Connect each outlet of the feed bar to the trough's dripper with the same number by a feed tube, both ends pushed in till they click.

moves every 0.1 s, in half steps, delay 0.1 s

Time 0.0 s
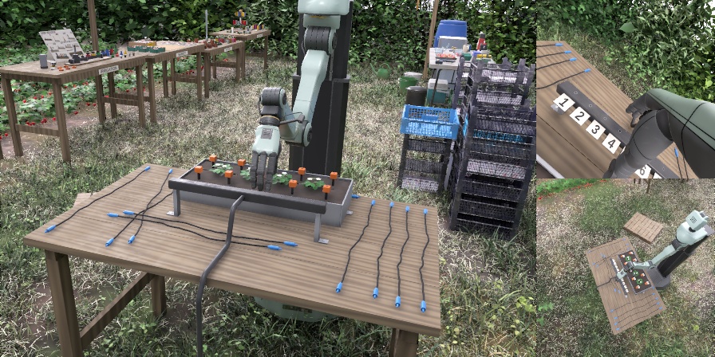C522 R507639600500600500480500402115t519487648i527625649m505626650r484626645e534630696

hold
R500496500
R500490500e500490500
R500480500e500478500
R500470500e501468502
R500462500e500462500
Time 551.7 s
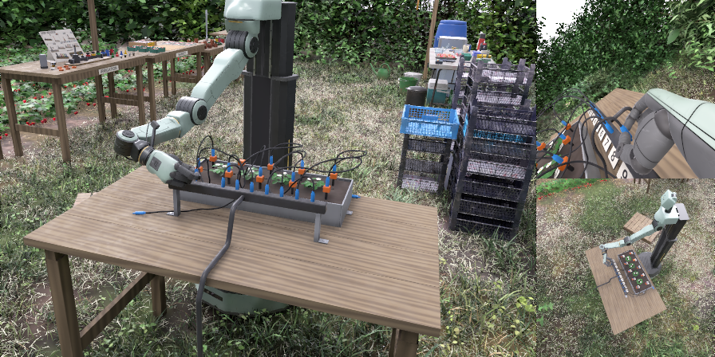C522 R449642607584546530532502405000t523543629i525567631m508554576r487552568e432609691

hold
hold
hold
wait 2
R520498503499498498500
R539498508498498494500
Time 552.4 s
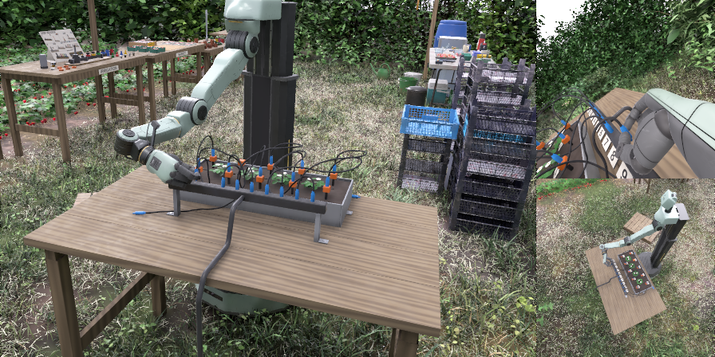C522 R449642607583547530532502405000t523543629i525567631m508554576r487552568e432609691

R546506509498498494500
R541512509498498494500
R525514506
R509512501
hold
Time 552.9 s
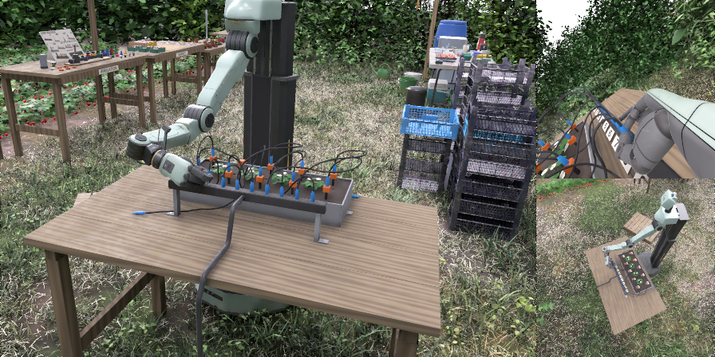C522 R459644609585544530534499406000t523543629i525567631m508554576r487552568e438618695

hold
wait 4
R501506502
R501512502
R501514502
R500510500
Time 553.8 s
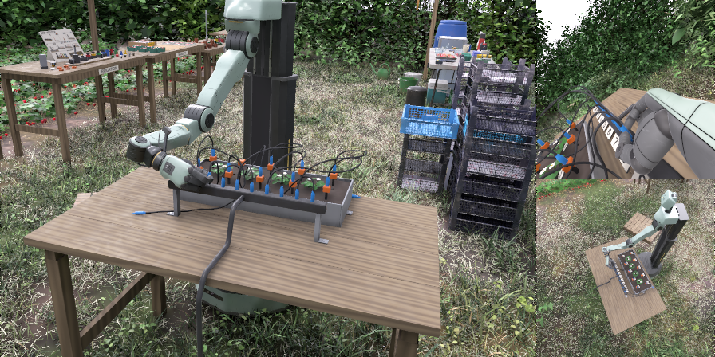C522 R459646609585544530534499406000t523543629i525566631m508554576r487552568e438618695

R500506500
hold
hold
R500496500
R500490500
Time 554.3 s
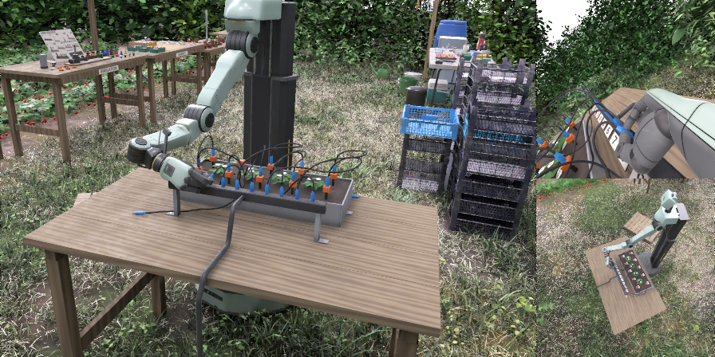C522 R459647609585544530534499406000t524544628i525566631m508554576r487552568e438617694

R500488500
R500490500
hold
hold
hold
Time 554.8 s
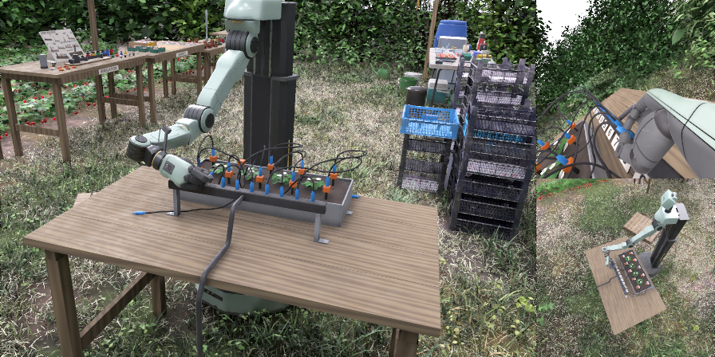C522 R459645609585544530534499406000t524544628i525566631m508554576r487552568e438618695

hold
hold
R500486500
R500474500
R500480500
hold
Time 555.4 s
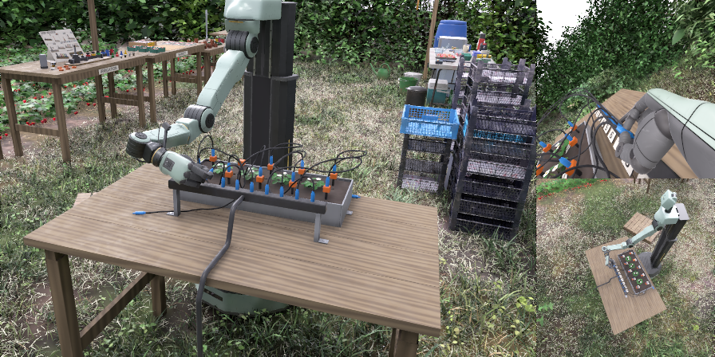C522 R459642609585544530534499406000t524544628i525566631m508554576r487552568e438618695

hold
hold
hold
hold
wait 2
R498488501493496509500
